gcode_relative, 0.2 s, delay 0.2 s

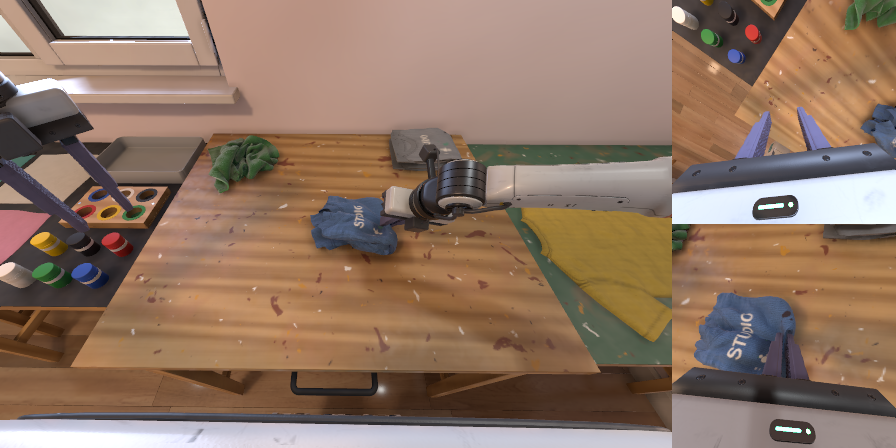R 530 -119 849, 47 21 -86, 0 -97 -23, 7. L 391 364 1030, 0 0 -100, 71 -70 0, 49. Base. Camera 146 1 1305, 63 1 -77, 1 -100 0

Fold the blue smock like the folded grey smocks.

T1 G91 G1 X0.0 Y-0.4 Z-0.1 A0.0 B0.0 C0.0 S4.5
